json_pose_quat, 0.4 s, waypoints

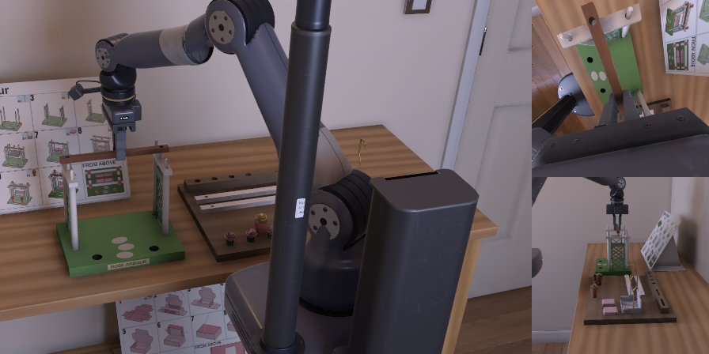R 532 291 222, 0 0 -100, 100 1 0, 13. Base. Camera -956 584 1021, 80 -34 -49, -35 -93 8
{"arm": {"position": [0.532, 0.291, 0.222], "rotation": [0.000, 0.703, 0.711, -0.002], "gripper": 0.013}, "base": [0.000, 0.000, 0.000]}

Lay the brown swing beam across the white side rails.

{"arm": {"position": [0.531, 0.290, 0.219], "rotation": [0.000, 0.700, 0.714, -0.003], "gripper": 0.009}}
